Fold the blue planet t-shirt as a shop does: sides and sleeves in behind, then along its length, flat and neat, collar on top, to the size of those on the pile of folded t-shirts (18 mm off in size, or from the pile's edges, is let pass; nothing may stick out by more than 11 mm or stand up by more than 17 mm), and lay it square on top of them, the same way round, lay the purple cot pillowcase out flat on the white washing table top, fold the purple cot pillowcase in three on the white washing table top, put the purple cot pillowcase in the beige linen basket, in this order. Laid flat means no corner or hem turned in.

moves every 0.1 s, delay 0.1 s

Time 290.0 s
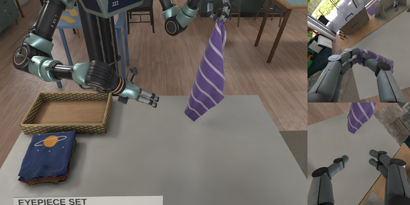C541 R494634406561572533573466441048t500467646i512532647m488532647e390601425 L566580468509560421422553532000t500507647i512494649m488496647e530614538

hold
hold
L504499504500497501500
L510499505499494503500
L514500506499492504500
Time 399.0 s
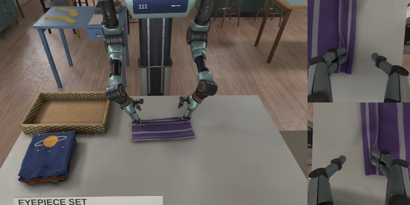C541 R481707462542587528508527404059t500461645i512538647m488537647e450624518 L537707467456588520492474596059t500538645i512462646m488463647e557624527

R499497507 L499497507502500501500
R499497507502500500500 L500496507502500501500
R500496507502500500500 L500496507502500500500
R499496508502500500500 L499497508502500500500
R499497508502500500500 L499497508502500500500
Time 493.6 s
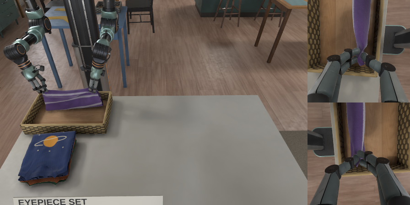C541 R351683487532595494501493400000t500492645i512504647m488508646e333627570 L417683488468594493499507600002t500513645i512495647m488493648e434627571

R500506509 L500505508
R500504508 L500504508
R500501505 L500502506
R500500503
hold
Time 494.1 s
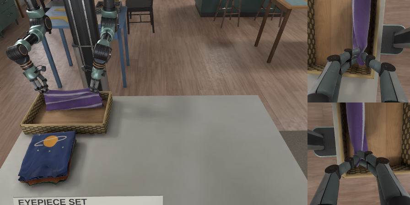C541 R351686490532595494501493400000t500492645i512504647m488508646e333626573 L417686491468594493499507600002t500513645i512495647m488493648e434626575

hold
R500500498 L500500498
R500500496 L500500496
R500500493499500501500 L500500493
R500500492 L500500492499499499500
R500501491 L500501491
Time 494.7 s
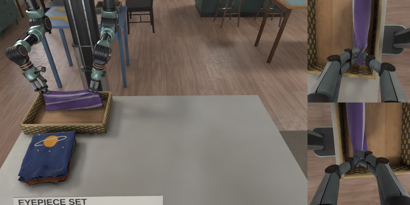C541 R351686488532595493501493400000t500492645i512504647m488508646e333627572 L417686489468594493499507600002t500513645i512495647m488493648e434627573

R500502490499500500500 L500502490
R500503490 L500503490499500499500
R500505489498500501500 L500505489
R500508489 L500508488498500499500
R501511488498500501500 L501512488497500499500
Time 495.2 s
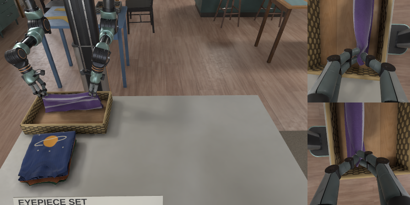C541 R351688483531595492501491400000t500492645i512504647m488508646e332627567 L417688484470595491498509600002t500513645i512495647m488493648e434627568

R500514487498500501500 L501514488
R500515487498500501500 L500514487498500499500
R500513485497500501500 L500513486498500499500
R501512485497500501500 L500513485497500499500
R500511485497500502500 L500512485497500498500
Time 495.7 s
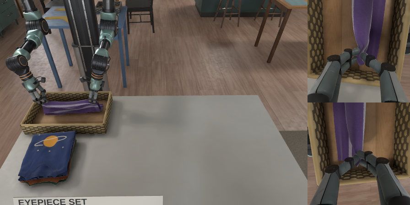C541 R351695475529595489502488401000t500492645i512504647m488508646e332626561 L417695476471595488499512599002t500513645i512495647m488493648e435626562

R500511485 L500510486
R501509486498501501500 L500509486498499499500
R500508487498501501500 L501508487498499499500
R501507489 L500507488
R500506490499500501500 L500506490499500499500
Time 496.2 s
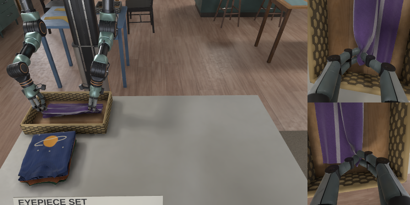C541 R351701467527595485501484401000t500492645i512504647m488508646e332625553 L417701468473595485498515599002t500513645i512495647m488493648e435625555

R500505491499500501500 L500505492499500499500
R500504492499500501500 L500504493499500499500
R500503494499500501500 L500503494499500499500
R500502495 L500502495
L500501497
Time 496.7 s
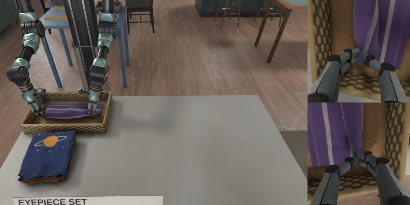C541 R351704462526595484502483401000t500492645i512504647m488508646e332624548 L417704464475595483498517599002t500513645i512495647m488493648e435624550

R500500500
hold
hold
hold
hold
R500500502 L500501501
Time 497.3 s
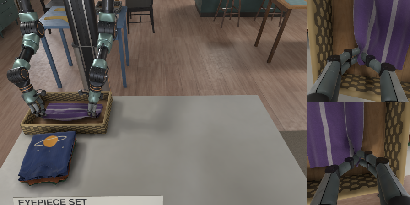C541 R351704462525595484502483402000t500492645i512504647m488508646e332624547 L417705463475595483498517598002t500513645i512495647m488493648e435624549

R500502503 L500502502
R500504504 L500503502
R500505504 L500504502
R500505504 L500505502
R500505504 L501505502
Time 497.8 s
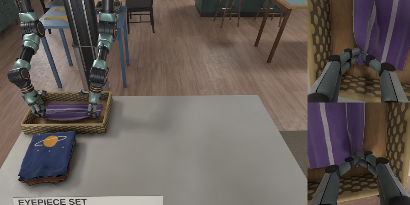C541 R352706463525595484502483402000t500492645i512504647m488508646e332624547 L417706463475595483498517599002t500513645i512495647m488493648e435624548

R499504504 L501504502
R499503504 L500503502
hold
hold
hold
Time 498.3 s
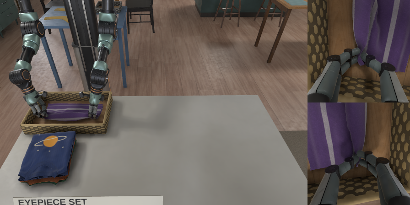C541 R351708464525595484502483401000t500492645i512504647m488508646e332624548 L417708464475595483498517598002t500513645i512495647m488493648e435624548

hold
R500501501 L500501501
R500503501 L500503501
hold
R500501501
hold
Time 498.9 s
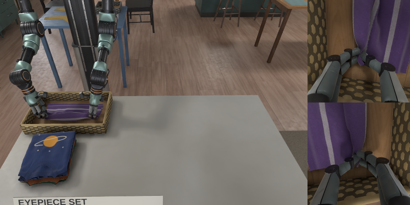C541 R351709464525595484502483402000t500492645i512504647m488508646e332624547 L417709464475595483498517599001t500513645i512495647m488493648e435624548

hold
hold
R500501501 L500500501
R500502501 L500501501
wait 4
L500501500
L500502500
hold
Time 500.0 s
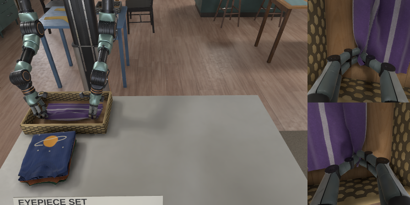C541 R351709464525595484502483402000t500492645i512504647m488508646e332624547 L417710464475595483498517599001t500513645i512495647m488493648e435624547

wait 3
L500501501
L500502501
hold
hold
R501501500t500510495i500491496 Li500508496m500510495
R500501499t500502498i500500498m500500499 L501502500t500497497i500500498m500502497
R500501498502500500500t500487500i500516500m500514500 L501502499502500500500t500510499i500485500m500487499
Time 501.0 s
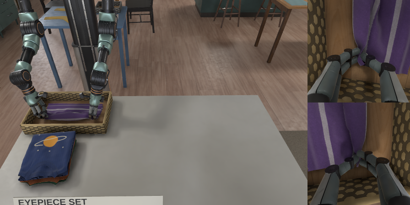C541 R351710464525595484502483402000t500492645i512504647m488508646e332624547 L417710464475595483498517598001t500513645i512495646m488493647e436624547

R500502497504500500500t500477500i500526500m500523500 L501501497504500500500t500519500i500476500m500477499
R501501496505500500500t500474501i500526501m500523501 L500501497505500500500t500521501i500475500m500475500
R500501497504500500500t500477501i500519500 L500500498504500500500t500520502i500483500m500484500
R500502499503500500500t500481500i500508499m500506500 L500501500503500500500t500516501i500492500
R500503500503500501500t500485500 L500502500503500500500t500513501
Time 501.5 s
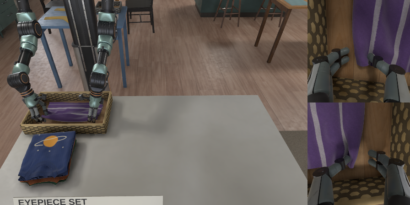C541 R351710461526596489502488401044t500470644i512531647m488531647e331622541 L418710461475596489498511599044t500530644i512469646m488469646e436622542

R500503500 L499502500t500510501
R500503498502500500500t500492501 L500502499502500500500
R500503498t500495502 L500502499t500505501
R500502498501500500500t500498502 L500502499501500500500t500503502
R500502499501500500500t500500502 L500502499501500500500t500501502
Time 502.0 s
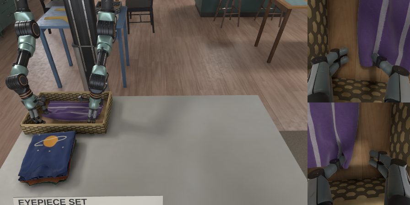C541 R351710460525597493502493400056t500459645i512532646m488531647e331620536 L418710460475596492498508600053t500539645i512468646m488468646e436620537

R500503499t500503501 L500502499501500500500t500499501
R500503498500500500500t500504501 L499502498t500498501
R500503497t500506501 L499502497500500500500t500496500
R500503496t500508501 L499502496500500500500t500495500
R500503496499500500500t500508500 L500502496t500494500
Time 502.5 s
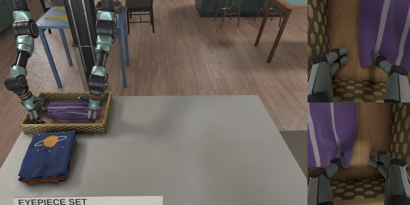C541 R351710459525597496502495400054t500460646i512532646m488531647e331618532 L417710459475597494498505600053t500539646i512468646m488468646e437618533

Rt500509500 Lt500494500
R500503499t500508499 Lt500494500
Rt500507499 Lt500494500
Rt500506499 Lt500495500
hold
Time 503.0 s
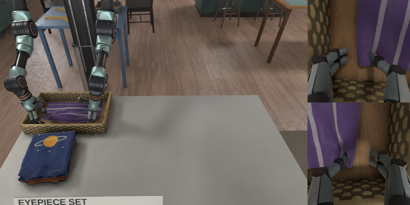C541 R351710458525597496502496400047t500468645i512532646m488531647e331618531 L418710458475597495498505600048t500533646i512468646m488468646e437618532

Rt500503500
Rt500502500
Rt500501500
Rt500500501 Lt500498499
R500501500 L500501500t500499499
Rt500499501 L500499500
R500501501 L500497501
R500500501t500499500 L500494501500500500500
R500499502 L500491501t500501500
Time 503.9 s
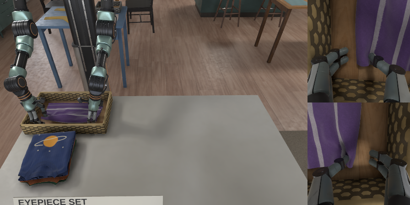C541 R351710457525597496502495400046t500469646i512532646m488531647e331618531 L418710458475597494498505600045t500531645i512468646m488468646e437618532

R500499502t500499500 L499488501t500502500
R500498502t500499500 L499486502
Rt500498500 L500484502
R500498501 L500482503
R500497500 L500482504
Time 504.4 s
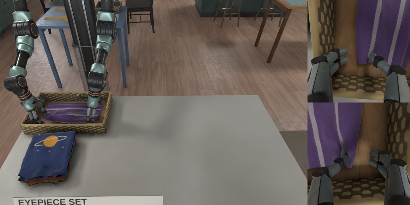C541 R351710458525597495502495400047t500468646i512532646m488531647e331618532 L418705458475597494498505600047t500532645i512468646m488468646e436620536

L500483504
L500484503
hold
L500496501
hold
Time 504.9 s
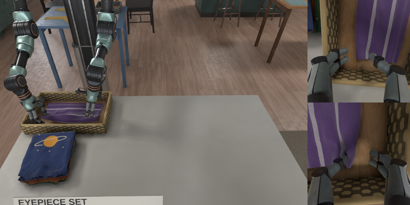C541 R351709458525597495502494400048t500467646i512532646m488531647e331618533 L418697459475597494498505600047t500533645i512468646m488468646e435621540

hold
R500498500499500500500t500504500i500497501m500496500 L499501503t500496500i500504500m500504500
R500498499498500500500t500512500i500489501m500488500 L499503505t500489500i500512500m500512500
R500499499497500500500t500512500i500489500m500488500 L498505506499500500500t500489500
R500499499496500500500t500511500i500488500m500489500 L499506506t500499500i500501500m500501500
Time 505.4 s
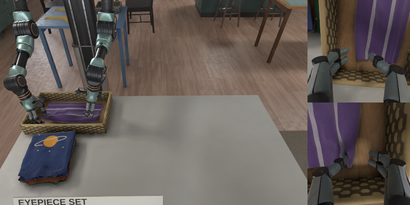C541 R351709457525597494502493400041t500471646i512529647m488528647e331619533 L417698460475597495498505600040t500529645i512472646m488472646e435622541

R500499499496500500500t500504499i500497499m500497499 L498507507499500500500t500495499i500504499m500504499
R500499499496500500500t500503500i500497500m500497500 L499507507499500500500t500499500i500501500m500501500
R500499498497500500500t500503499i500498499m500498499 L499507506t500494499i500505499m500505499
R500499498497500500500t500507498i500495499m500495499 L499507505498500500500t500492498i500507499m500507499
R500499498497500500500t500501500i500499500m500499500 L499508505t500499501i500502501m500502501
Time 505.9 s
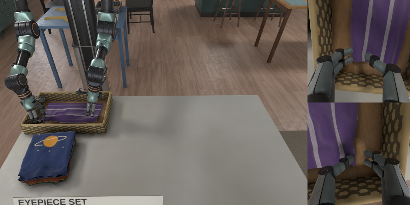C541 R351709456525596488502487401021t500481645i512519646m488518646e331620536 L417701462475597493498507600025t500522645i512479646m488479646e435622543

R500500499496500500500t500504499i500497499m500497499 L499508505t500499500i500501500m500501500
R500500499t500497501i500500501m500501501 L500508503499500500500t500503502i500498501m500498501
R500501500m500501501 L500508503
Ri500501501 L500507502
R500501501t500498501 L500506501
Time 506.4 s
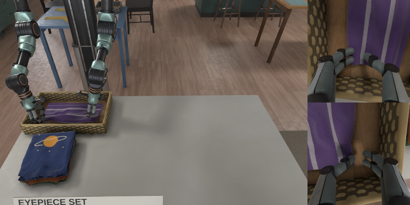C541 R351709454525595484502483402017t500483645i512517646m488516646e331620536 L416706464475596491498509600021t500520645i512481646m488481646e435623544

R500501501 L500506501
L500506502
R500501502 L500506502
L500505501
L500504501
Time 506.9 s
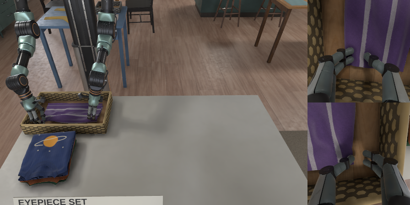C541 R351710454525595484502483402018t500482645i512517647m488517647e331620536 L416710464475596491498509600022t500520646i512481647m488481647e435622543

L500503501
hold
hold
hold
Rt500498501 L501502499501500500500t500509500i500493500m500491501
L501502498t500510500m500489501
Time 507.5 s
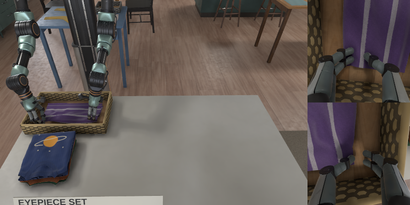C541 R351710455525595484502483402017t500483645i512517647m488517647e331620536 L416710464475596491498509600021t500520646i512481647m488482646e435622542

Rt500497501 L500503497501500500500t500511500m500488501
L500502498t500509500i500497500m500490500
L500502499502500500500
L500502500m500491501
Lt500504501i500501500m500495502
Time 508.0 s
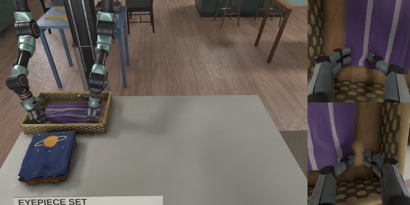C541 R351710454525595484502483402018t500482645i512517647m488517647e331620536 L416711463475596493498507600037t500529645i512474647m488474645e436621539

Lt500497500i500504499m500501501
Rt500497501 Lt500492499i500507498m500505500
Lt500489498i500508498m500506499
Lm500506499
L500501502t500496500i500503500m500504500
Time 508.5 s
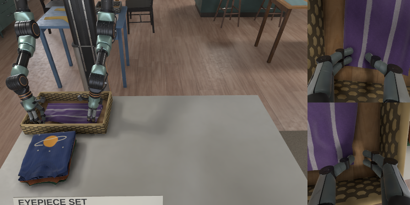C541 R351710454525595484502483402018t500482645i512517647m488517647e331620536 L416711462475597493498507600025t500522644i512481645m488478645e436621539

Lt500500501
Lt500502501i500500501m500501501
Lt500502501
Li500499501
Lt500502501m500500501
R500500501501500500500
R500499501502500500500 L500499503
R500497501502500500500 L500498503
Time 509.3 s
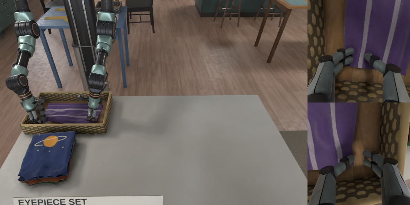C541 R351710454525596485502484401019t500482646i512517647m488517647e331620536 L416711462475597493498507600025t500522645i512481646m488479646e436621538

R500494500502500500500 L500495502
R500491500503500500500 L500492501t500505500i500493500m500495500
R500489500503500500500t500501500 L500489501i500492500m500494500
R500487500503501500500t500502499 L500487501
R501485503503500499500 L500484502
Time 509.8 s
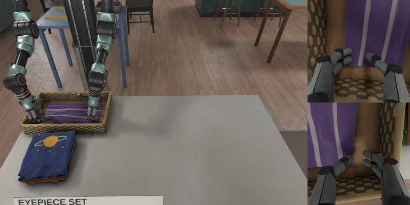C541 R351707454525596489502489401020t500480646i512517647m488517647e331619534 L417707462475597494498506600034t500526645i512476646m488475646e435621540

R500482506 L500481503500500501500m500499500
R500479511502500499500 L501478505500500502500
R500475514502500498500 L502474506
R500472517502500498500 L502472508501501502500
R499471519502500498500 L501471508
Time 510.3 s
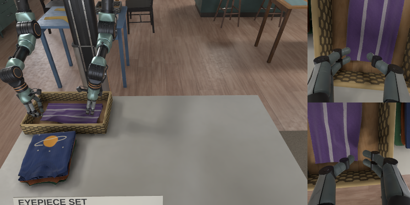C541 R351696459527596493502492400019t500482645i512517647m488517647e332621539 L417697464473596494498506600037t500527645i512473646m488473646e435623545

R500473519 L501473508
R500476517502500499500 L501474507500500501500
R500484512 L501482505
R500491506 L501491503500500501500
hold
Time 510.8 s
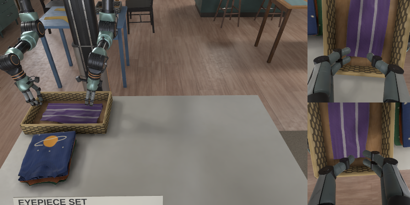C541 R351685466529596495501495400019t500482645i512517647m488517647e332624548 L418685467471596494499506600037t500527645i512473646m488473646e435624550

hold
Rt500499500i500501500m500501500 Lt500502500i500498500m500499500
R499497502t500491500i500509500m500509500 L500498502t500510500i500490500m500490500
R499495504t500483500i500518500m500518500 L500495504t500519500i500482500m500482500
R499494505t500476500i500525500m500525500 L500494505t500525500i500476500m500475500
